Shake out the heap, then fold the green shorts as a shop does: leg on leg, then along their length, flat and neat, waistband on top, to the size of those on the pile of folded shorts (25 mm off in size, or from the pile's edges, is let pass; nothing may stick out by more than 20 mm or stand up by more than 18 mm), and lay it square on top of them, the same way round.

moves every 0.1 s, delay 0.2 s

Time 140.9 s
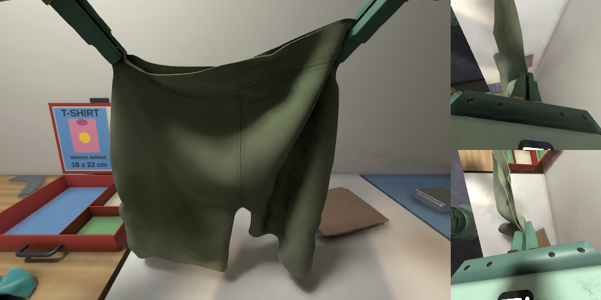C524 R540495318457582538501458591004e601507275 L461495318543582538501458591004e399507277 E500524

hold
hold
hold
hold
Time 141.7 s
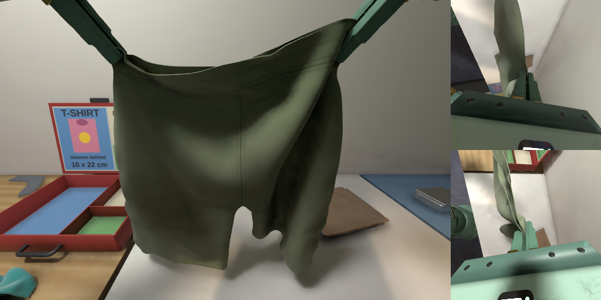C524 R540495318457582538501458591004e601507275 L461495318543582538501458591004e399507277 E500524

hold
hold
hold
hold
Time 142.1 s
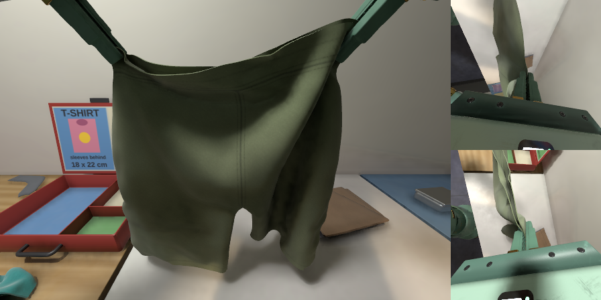C524 R540495318457582538501458591004e601507275 L461495318543582538501458591004e399507277 E500524

hold
hold
hold
hold
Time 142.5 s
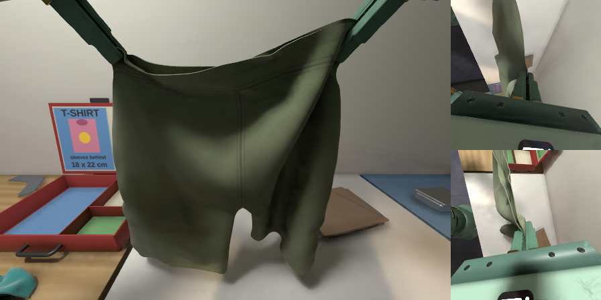C524 R540495318457582538501458591004e601507275 L461495318543582538501458591004e399507277 E500524

hold
hold
hold
hold
